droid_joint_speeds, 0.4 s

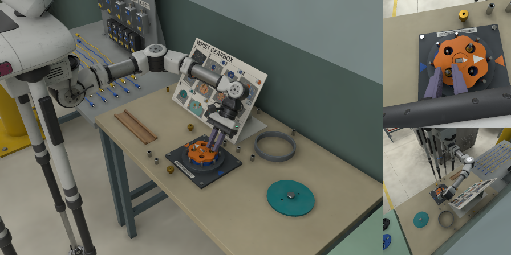R joints 3 95 97 75 47 89 98, 581 -412 71, -59 -8 -80, -12 99 -1, 19. Torso joints 627. Base. Camera -139 -1209 998, 49 62 -62, 78 -63 -2

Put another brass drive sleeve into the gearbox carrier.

[-0.44, 0.24, -0.03, 0.48, -0.01, -0.16, -0.24, 0.77, 0.002, 0.000, 0.000, 0.000]
